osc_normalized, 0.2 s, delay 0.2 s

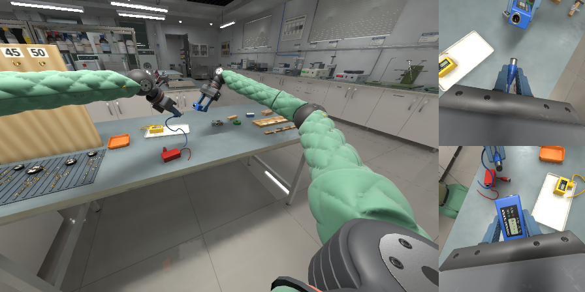R 874 -402 185, -7 70 -71, 95 26 16, 45. L 822 -251 190, 27 -63 -73, -95 -30 -9, 18. Camera 140 -53 419, 72 -46 -52, -54 -84 0

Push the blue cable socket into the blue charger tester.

[-0.001, 0.021, -0.007, -0.093, 0.137, -0.120, 0.37, 0.097, -0.053, 0.020, 0.145, -0.175, -0.138, 1.00]
